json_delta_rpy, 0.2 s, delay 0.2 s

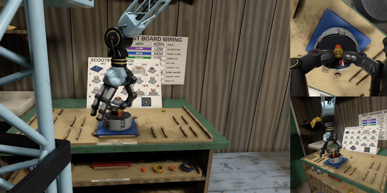R 510 -78 110, 0 -1 -100, -74 68 0, 12, tips 0 -19 158, 30 99 175, 0 16 160, -30 96 176. Camera -281 -303 405, 95 15 -28, 16 -99 4

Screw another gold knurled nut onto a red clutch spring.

{"arm": {"grip": 0.10, "thumb": {"thumb_x": 0.0, "thumb_y": -2.1, "thumb_z": 0.0}, "middle": {"middle_x": 0.0, "middle_y": 2.1, "middle_z": 0.0}}}
